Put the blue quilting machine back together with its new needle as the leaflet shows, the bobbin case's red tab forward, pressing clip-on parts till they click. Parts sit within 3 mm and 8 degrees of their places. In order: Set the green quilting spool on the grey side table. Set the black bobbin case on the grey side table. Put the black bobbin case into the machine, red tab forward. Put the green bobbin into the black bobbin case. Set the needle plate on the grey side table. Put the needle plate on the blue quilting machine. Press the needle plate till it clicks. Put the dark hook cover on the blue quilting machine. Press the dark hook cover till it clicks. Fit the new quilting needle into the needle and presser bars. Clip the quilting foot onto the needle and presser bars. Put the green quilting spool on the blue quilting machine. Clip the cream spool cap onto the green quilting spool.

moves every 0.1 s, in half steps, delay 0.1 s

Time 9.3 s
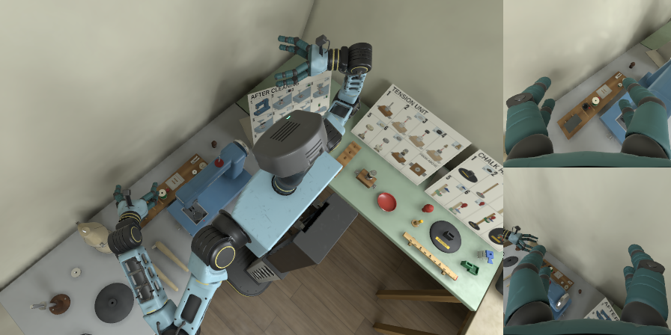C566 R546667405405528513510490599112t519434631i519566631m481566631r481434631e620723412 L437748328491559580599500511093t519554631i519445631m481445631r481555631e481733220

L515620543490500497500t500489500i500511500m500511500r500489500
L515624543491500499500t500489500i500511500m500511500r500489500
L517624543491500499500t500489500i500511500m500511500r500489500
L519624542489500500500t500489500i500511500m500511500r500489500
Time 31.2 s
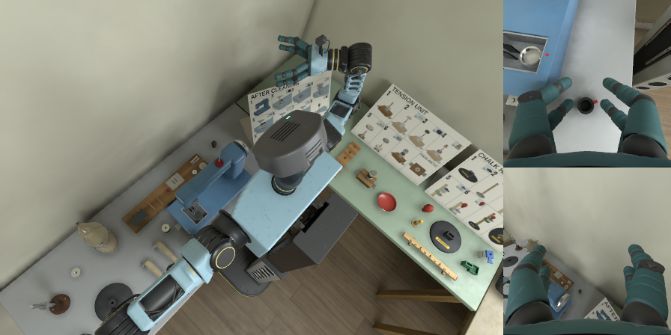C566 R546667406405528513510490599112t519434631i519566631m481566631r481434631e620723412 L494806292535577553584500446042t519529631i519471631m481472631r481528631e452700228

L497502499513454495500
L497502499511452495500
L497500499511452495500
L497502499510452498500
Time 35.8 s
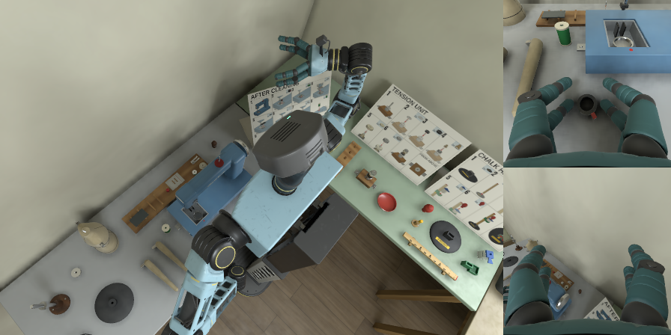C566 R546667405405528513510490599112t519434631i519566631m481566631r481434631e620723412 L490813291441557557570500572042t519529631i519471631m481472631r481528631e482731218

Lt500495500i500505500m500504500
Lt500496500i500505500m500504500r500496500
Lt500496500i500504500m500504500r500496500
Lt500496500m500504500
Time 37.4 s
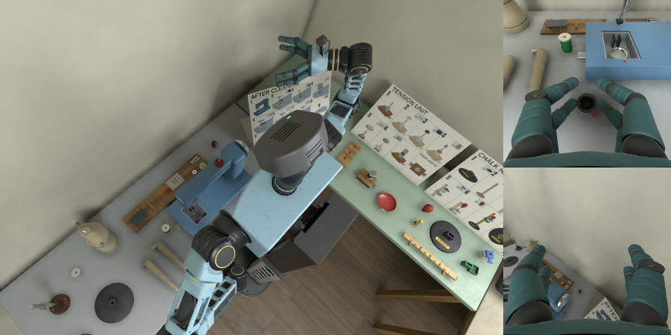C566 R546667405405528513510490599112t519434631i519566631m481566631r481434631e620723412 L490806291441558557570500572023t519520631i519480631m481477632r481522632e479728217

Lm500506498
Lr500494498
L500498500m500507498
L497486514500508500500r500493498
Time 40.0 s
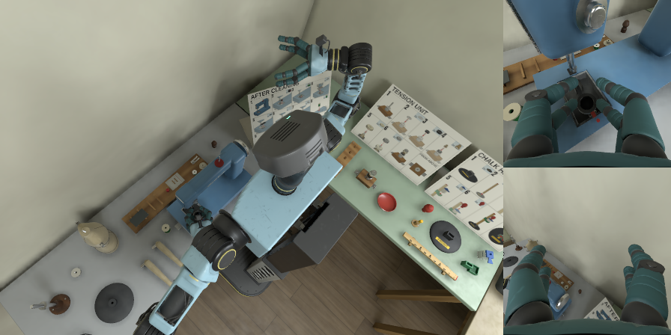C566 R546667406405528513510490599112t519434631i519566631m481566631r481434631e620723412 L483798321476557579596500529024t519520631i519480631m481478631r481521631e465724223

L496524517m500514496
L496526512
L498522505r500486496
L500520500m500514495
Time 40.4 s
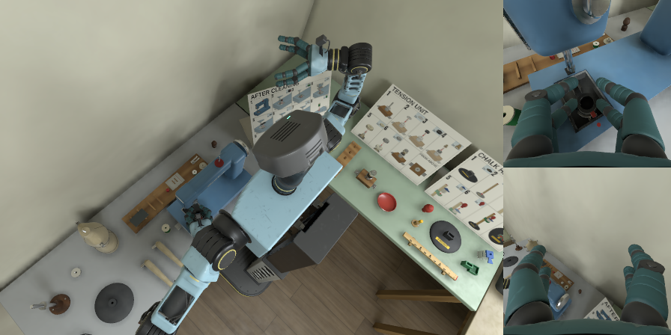C566 R546667406405528513510490599112t519434631i519566631m481566631r481434631e620723412 L483801324478557579596499528024t519520631i519480631m481478632r481521631e467727224

L502516499
Lm500515495
Lr500485496
Lm500515495
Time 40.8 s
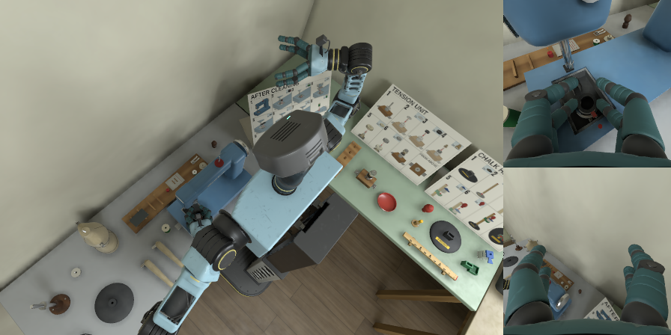C566 R546667405405528513510490599112t519434631i519566631m481566631r481434631e620723412 L483804324477557579596500528024t519520631i519480631m481479631r481521631e468729224

hold
L499506498r500485495
hold
L499504498m500516495r500484495
L499502498
L499500498m500516494
hold
Lr500483494
Lm500516494
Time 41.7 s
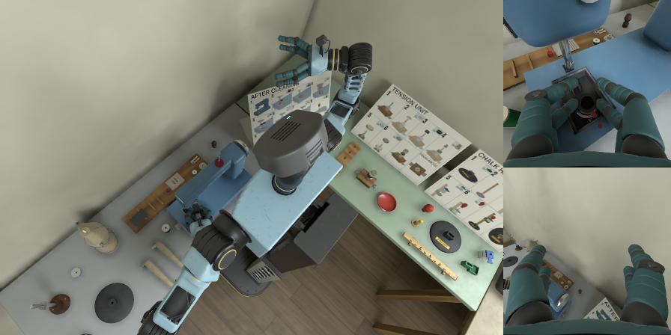C566 R546667406405528513510490599112t519434631i519566631m481566631r481434631e620723412 L483804324478558579596500528024t519520631i519480631m481479631r481521632e467728224

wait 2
Lt500507500i500493500m500510496r500489495
Lm500508496r500490495
Lr500491495
Lm500507496r500492496
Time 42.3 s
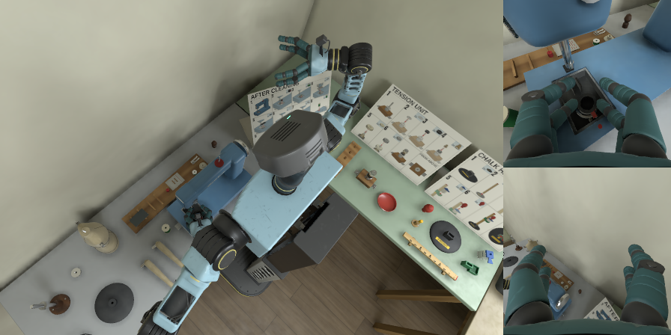C566 R546667406405528513510490599112t519434631i519566631m481566631r481434631e620723412 L483804324478558579596500528035t519526631i519475631m481479630r481522631e467728224

Li500499500m500506497r500493497
Lm500505498r500494498
Lm500504499r500494498
Lm500503499r500495498
Lm500502500r500496499
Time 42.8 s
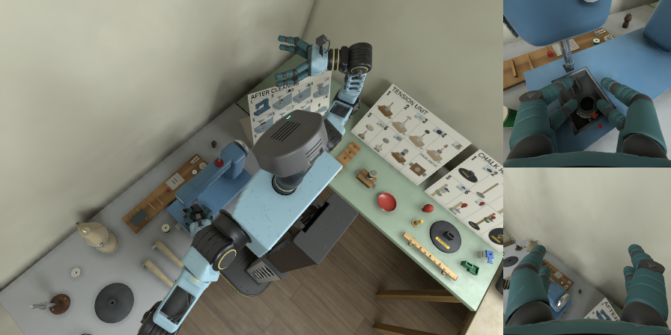C566 R546667406405528513510490599112t519434631i519566631m481566631r481434631e620723412 L483804324478557579596499528037t519527631i519473631m481478629r481522630e467728224

Lr500497499
Lm500501500r500497500
Lm500500501r500498500
Lm500499501r500499501
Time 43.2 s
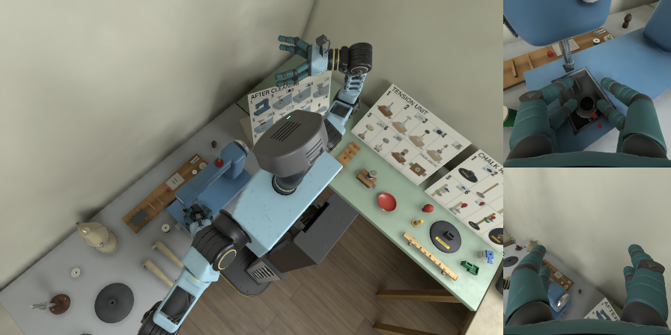C566 R546667406405528513510490599112t519434631i519566631m481566631r481434631e620723412 L483804324478557579596500528037t519527631i519473631m481478630r481523630e467728224

Lm500498501
Lr500500501
Lm500497500
Lm500496501r500501500
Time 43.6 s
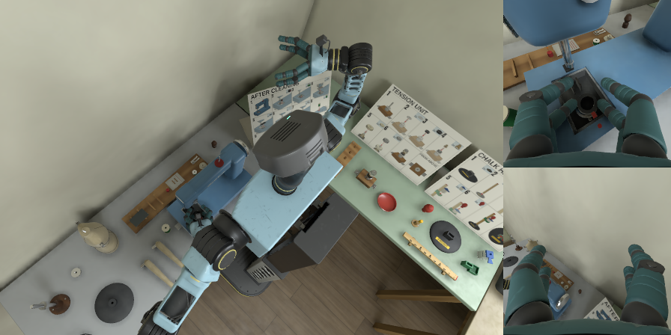C566 R546667406405528513510490599112t519434631i519566631m481566631r481434631e620723412 L483804324478558579596500528037t519527631i519473631m481477630r481523631e467728224

Lr500501500
Lm500495501r500502500
L499498498m500494501r500502500
L499488498r500502500
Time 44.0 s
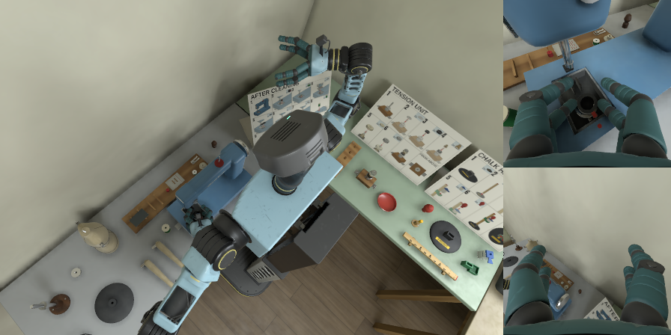C566 R546667406405528513510490599112t519434631i519566631m481566631r481434631e620723412 L483804324478558579596500528037t519527631i519473631m481477631r481524631e467728224

L500476496m500494501r500502500
L503462486500500500500m500495500
L506458478m500500499
Lm500502500
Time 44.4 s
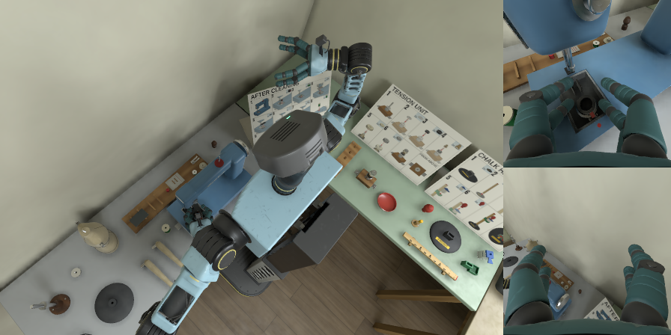C566 R546667406405528513510490599112t519434631i519566631m481566631r481434631e620723412 L483800323478558579596499528037t519527631i519473631m481471631r481526631e465724223

L504484490
Lm500502500
hold
hold
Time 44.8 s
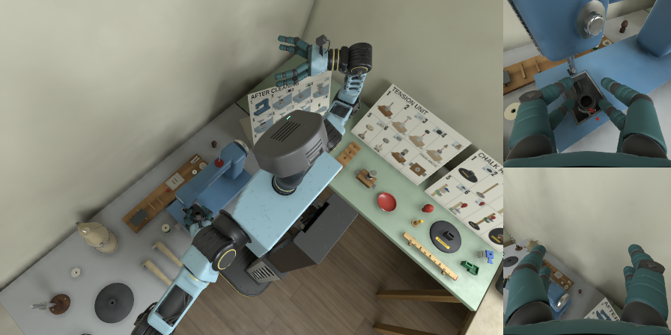C566 R546667406405528513510490599112t519434631i519566631m481566631r481434631e620723412 L484797321478558579596500528037t519527631i519473631m481473631r481526631e464722223

hold
hold
L501500497
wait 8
L500500500t500499500i500501500m500501500r500499500
L496502512t500488500i500512500m500512500r500488500
L495504524
L495508524t500491500i500509500m500509500r500492500
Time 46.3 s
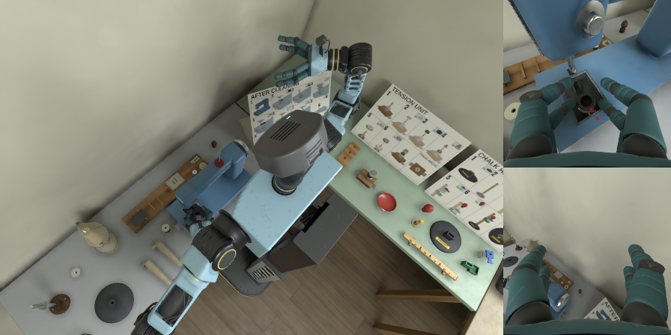C566 R546667405405528513510490599112t519434631i519566631m481566631r481434631e620723412 L483797322478558579596500528027t519521631i519478631m481478631r481522631e465723223

L495512515t500492497i500514495m500513495r500487495
L498514505t500498500i500503500m500503500r500497500
L500512500t500490496i500515494m500515494r500485494
L501510497t500502501i500497501m500497501r500503501
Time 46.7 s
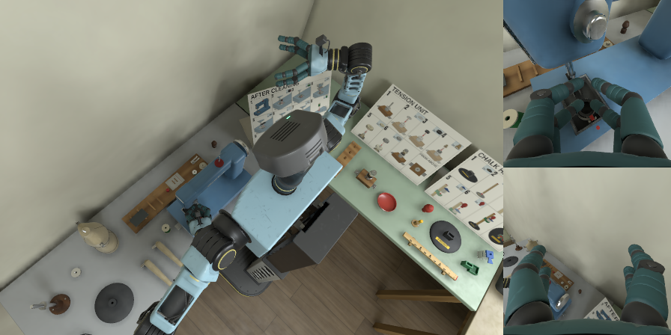C566 R546667406405528513510490599112t519434631i519566631m481566631r481434631e620723412 L483799324477558579596500528007t519513630i519489629m481489629r481511629e466726224

L501510497t500493497i500512495m500511495r500489495
L499510498t500505502i500493503m500494503r500506503
L499508498t500503502
L499508498m500493503
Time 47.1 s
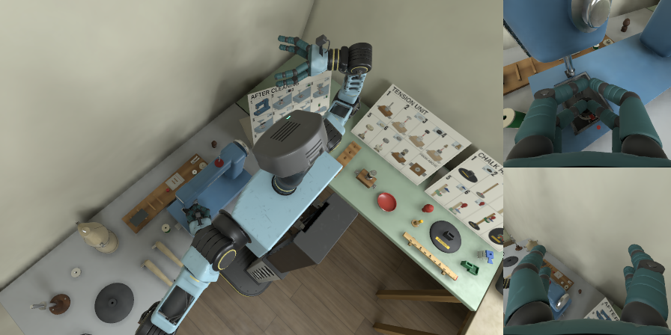C566 R546667406405528513510490599112t519434631i519566631m481566631r481434631e620723412 L483801324478558579596500528001t519510629i519493628m481492629r481508629e466727224

L501508497
L502506499
hold
hold
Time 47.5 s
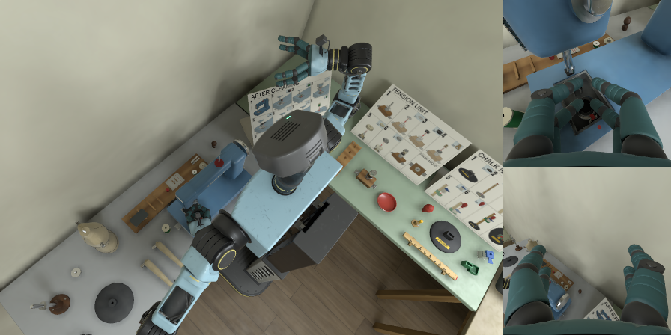C566 R546667406405528513510490599112t519434631i519566631m481566631r481434631e620723412 L483802324477558579596500528011t519513631i519487631m481487631r481513631e467728224

hold
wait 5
L495482489498502501500t500505500i500495500m500495500r500505500
L489466479496508500500t500509500i500491500m500491500r500510500
L467462466488518498500r500509500
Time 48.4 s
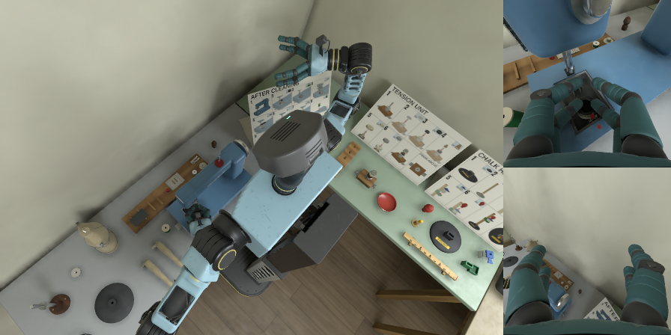C566 R546667406405528513510490599112t519434631i519566631m481566631r481434631e620723412 L482800323478558578596500527018t519518631i519483631m481483631r481517631e465725224

L445472460483530496500
L422484463481540497500
L414490468481544497500
L412494480485544500500
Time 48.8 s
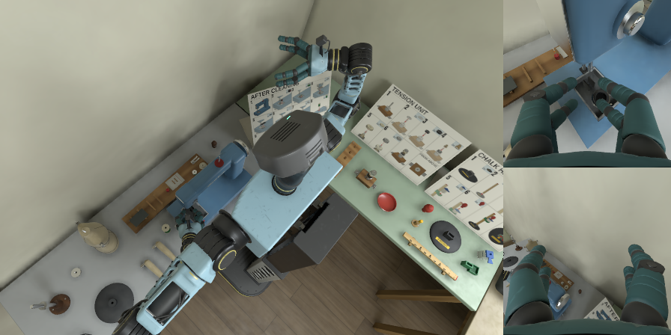C566 R546667405405528513510490599112t519434631i519566631m481566631r481434631e620723412 L474796318491565576599500511028t519522631i519478631m481478631r481522631e457711225

L418492495489542500500
L423498501490538502500
L435500511494532500500
L445500518498528501500
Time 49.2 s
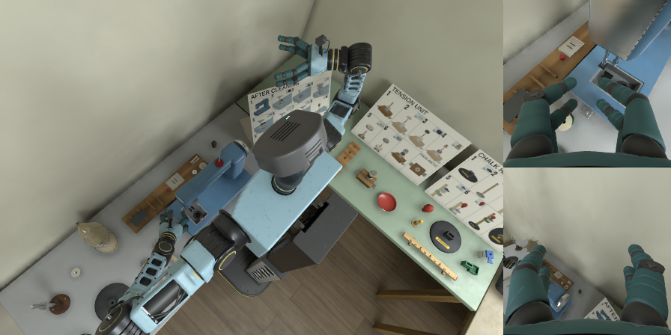C566 R546667406405528513510490599112t519434631i519566631m481566631r481434631e620723412 L460796317510570571599500486029t519522631i519478631m481478631r481523631e452700227

L452498526502526499500
L452498541504530498500e495546513
L448500562506536500500
L449502588510544498500
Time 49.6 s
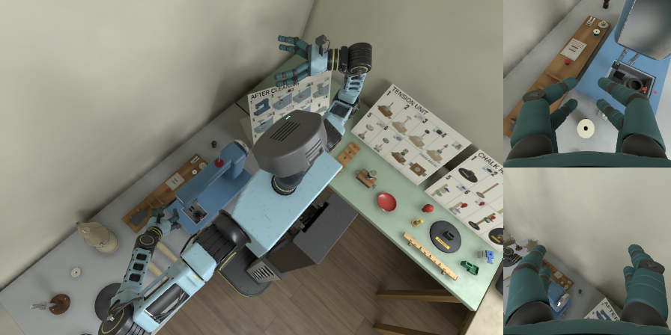C566 R546667405405528513510490599112t519434631i519566631m481566631r481434631e620723412 L454796321520569569596499473029t519522631i519478631m481478631r481523631e452704228

L459504605511548495500
L478506617510548494500
L500506621510548494500
L525510624510548494500
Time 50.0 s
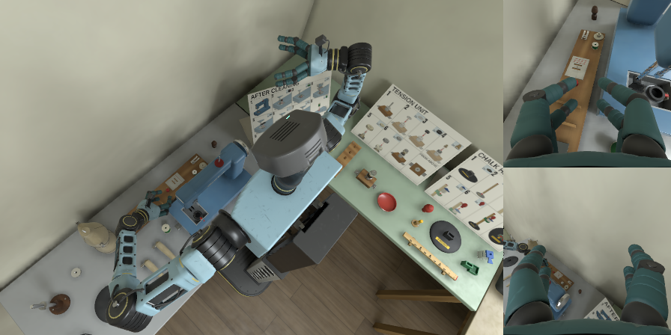C566 R546667406405528513510490599112t519434631i519566631m481566631r481434631e620723412 L448797338539564566586499449029t519522631i519478631m481478631r481523631e450721237

L549512620509548494500e489578632
L571518616507548495500e494564634
L587522607505546496500e502552633
L596526597504544498500e513544627
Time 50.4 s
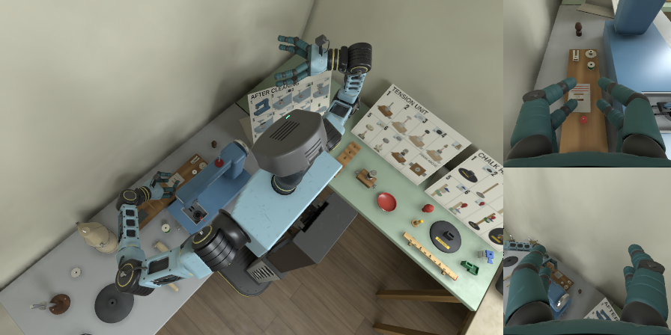C566 R546667406405528513510490599112t519434631i519566631m481566631r481434631e620723412 L456799357559559555569499428029t519522631i519478631m481478631r481523631e448735258

L599528585504542498500e521536621
L596528571502536499500
L585526554502530499500
L564520536501522502500
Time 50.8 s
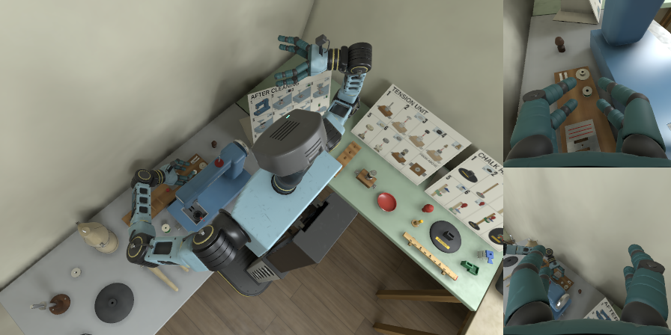C566 R546667406405528513510490599112t519434631i519566631m481566631r481434631e620723412 L471804370571557542551499414029t519522631i519478631m481478631r481523631e451742277

hold
L516504507
hold
L501498497500500500500
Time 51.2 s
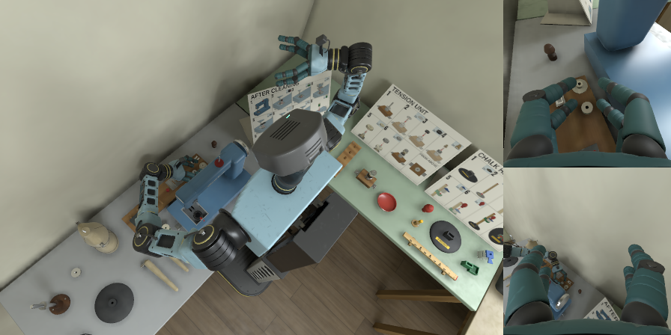C566 R546667406405528513510490599112t519434631i519566631m481566631r481434631e620723412 L477806374573558536544500410029t519522631i519478631m481478631r481523631e453744285

hold
hold
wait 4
L499514498
L499528498
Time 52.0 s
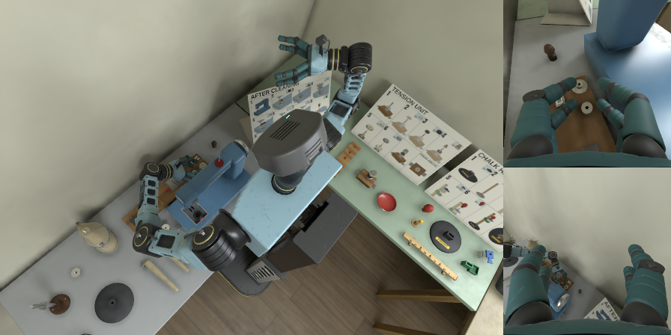C566 R546667406405528513510490599112t519434631i519566631m481566631r481434631e620723412 L478806374573558536545500410029t519522631i519478631m481478631r481523631e453744285

L499534498
L499528498
L499518498
hold
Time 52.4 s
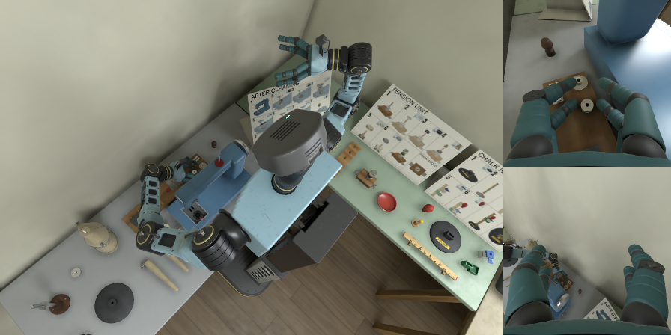C566 R546667406405528513510490599112t519434631i519566631m481566631r481434631e620723412 L477811374573557536544500410029t519522631i519478631m481478631r481523631e456746288

hold
hold
hold
Lt500495500i500504500m500504500r500495500
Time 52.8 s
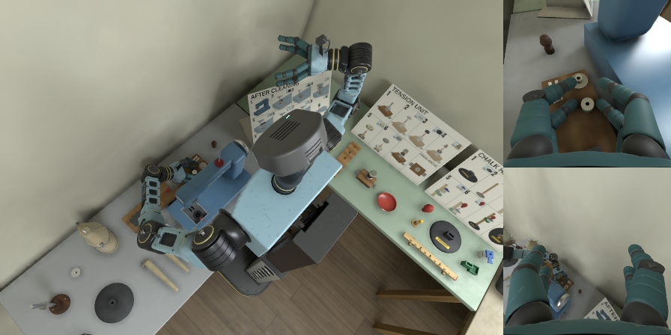C566 R546667406405528513510490599112t519434631i519566631m481566631r481434631e620723412 L477811374573558536544500410029t519522631i519478631m481478631r481523631e456746288

hold
Lt500495500i500504500
Lt500496500i500504500m500505500r500495500
Lt500499500i500501500m500501500r500498500
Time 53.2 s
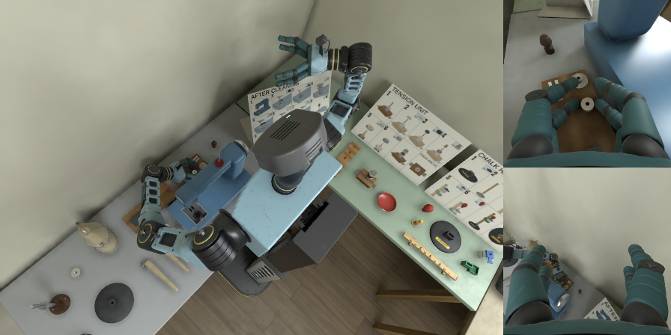C566 R546667406405528513510490599112t519434631i519566631m481566631r481434631e620723412 L477811374573558536544500410020t519517631i519481631m481481631r481520631e456746288

Lt500493497i500510497m500510497r500488496
Lt500485494i500522491m500521491r500476490
L500492500t500481491i500527486m500527486r500470485
L501482497t500488495i500518491m500524489r500475488
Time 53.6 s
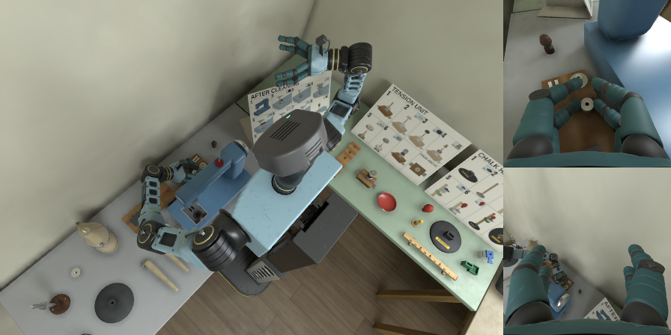C566 R546667406405528513510490599112t519434631i519566631m481566631r481434631e620723412 L477811374573558536545500410004t519510629i519490629m481484630r481515630e456746288

L501464497t500509504i500489505m500500501r500501501
L501452497t500510504
L501456497i500489504
Lm500502500
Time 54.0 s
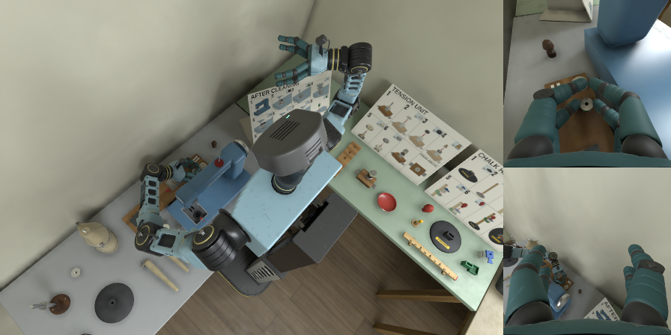C566 R546667406405528512510490599112t519434631i519566631m481566631r481434631e620723412 L477806374573558536545500411010t519514631i519488630m481483631r481516631e453744285

Lm500503500
Lt500499500i500499500
Lt500499500i500501500r500498500
Li500501500m500503499
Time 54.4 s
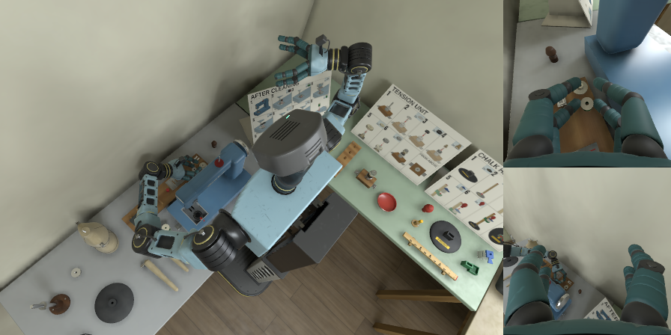C566 R546667406405528513510490599112t519434631i519566631m481566631r481434631e620723412 L477804374573558536545500410015t519516631i519484631m481483632r481517632e453744285

L492494490500496500500m500503499
L471486477499490503500r500497499
L446476457498482505500m500503499r500496499e473478440
L422468437496474506500e466468412
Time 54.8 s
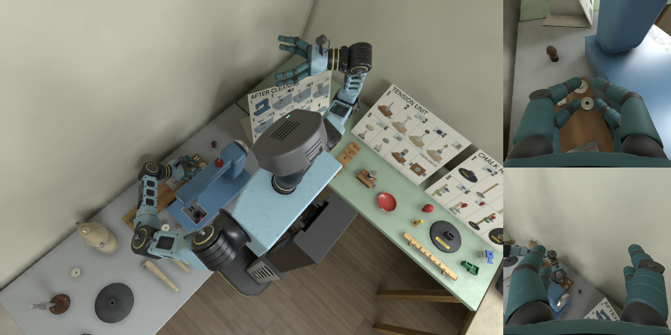C566 R546667406405528512510490599112t519434631i519566631m481566631r481434631e620723412 L476803373572558538546500411014t519515631i519485631m481484632r481517632e452743283

L409464420497466508500m500504498r500496498e467458392
L406466407495462509500r500496498
L409470399493460509500
L417476391490458508500r500495498
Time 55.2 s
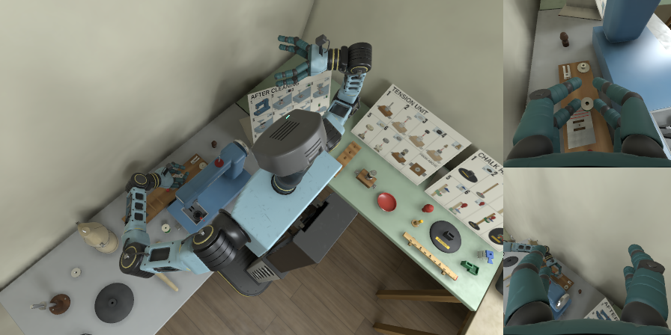C566 R546667406405528512510490599112t519434631i519566631m481566631r481434631e620723412 L461798361561563549563500422014t519515631i519485631m481484631r481517631e447735262

L429482384489456509500m500504499
L447488379489454509500
L467494377490452506500
L493500377491452506500m500505499r500495499
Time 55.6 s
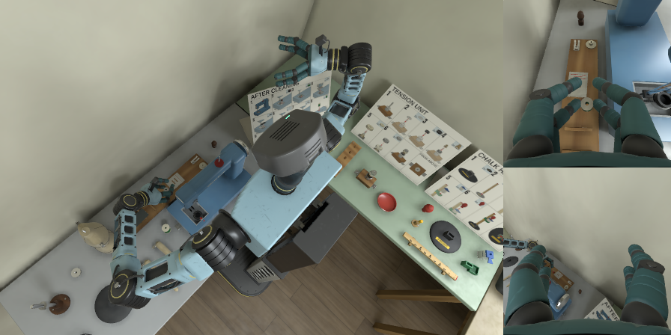C566 R546667406405528512510490599112t519434631i519566631m481566631r481434631e620723412 L450795345546568557578500437014t519515631i519485631m481484631r481516631e447727247

L518500380493452503500
L545498387494452502500
L566492397498452501500m500506498
L583490412502452499500r500494498
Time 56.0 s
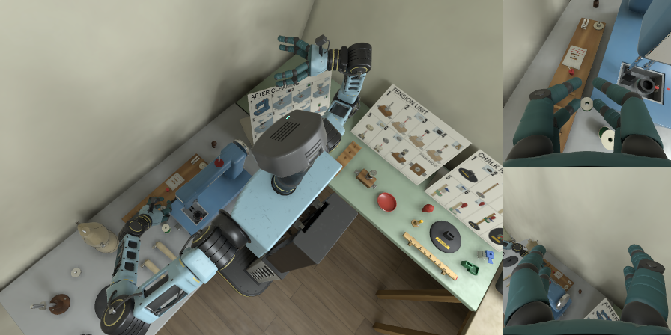C566 R546667405405528512510490599112t519434631i519566631m481566631r481434631e620723412 L451795324525572565593500463014t519515631i519485631m481484632r481516631e451706229

L593490432506452498500
L598492454510452498500
L595498479514452498500m500506498
L591504502517452500500
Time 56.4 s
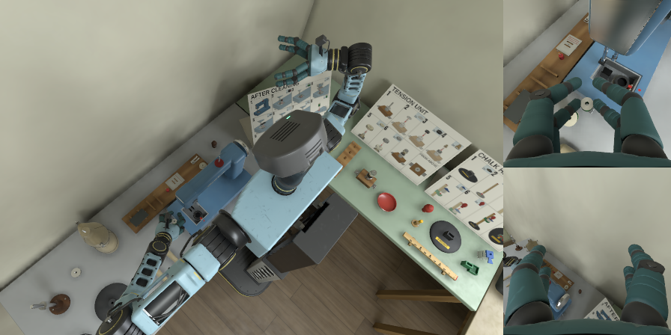C566 R546667406405528513510490599112t519434631i519566631m481566631r481434631e620723412 L463794314509571570599501486014t519515631i519485631m481484631r481516631e453697226

L583512518517454500500
L575520530518456501500
L564526536516460502500
L553526539516466502500m500507497r500493498
